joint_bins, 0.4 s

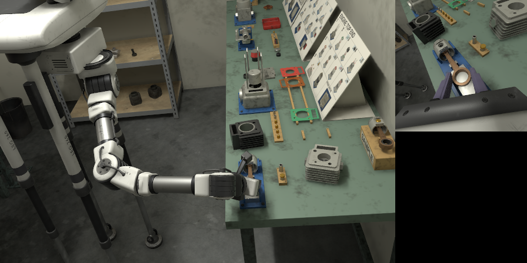R joints 68 68 -73 72 -67 88 -78, 785 -174 48, 13 75 -64, 98 -18 0, 41. Torso joints 603. Base. Camera 1020 -1065 912, -32 75 -57, 95 29 -15

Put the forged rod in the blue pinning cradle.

129 127 127 134 127 126 132 72 128 128 128 128
